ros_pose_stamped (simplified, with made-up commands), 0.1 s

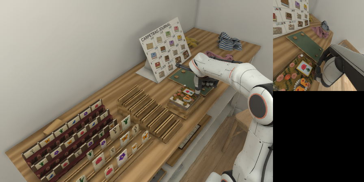R 432 -397 872, 0 0 -100, 8 -100 0, 0, tips 24 53 154, 26 79 156, 9 64 89, -15 61 79, -31 60 72. Base. Camera 92 474 1634, 52 -56 -65, -75 -66 -3
pose: {position: {x: 0.4322, y: -0.3967, z: 0.8718}, orientation: {x: -0.999, y: -0.040, z: -0.001, w: 0.002}}
gripper: {position: 0.0000}
thumb: {thumb_x: 0.0243, thumb_y: 0.0529, thumb_z: 0.1540}
index: {index_x: 0.0264, index_y: 0.0787, index_z: 0.1563}
middle: {middle_x: 0.0093, middle_y: 0.0640, middle_z: 0.0886}
ring: {ring_x: -0.0147, ring_y: 0.0611, ring_z: 0.0794}
little: {little_x: -0.0314, little_y: 0.0597, little_z: 0.0722}
base: {forward: 0.0000, left: 0.0000, turn_left: 0.000}

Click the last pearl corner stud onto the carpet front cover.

pose: {position: {x: 0.4333, y: -0.3964, z: 0.8692}, orientation: {x: -0.999, y: -0.040, z: -0.001, w: 0.001}}
thumb: {thumb_x: 0.0263, thumb_y: 0.0627, thumb_z: 0.1497}
index: {index_x: 0.0279, index_y: 0.0696, index_z: 0.1511}
ring: {ring_x: -0.0151, ring_y: 0.0615, ring_z: 0.0790}
little: {little_x: -0.0308, little_y: 0.0596, little_z: 0.0722}
base: {forward: 0.0001, left: -0.0002, turn_left: 0.000}
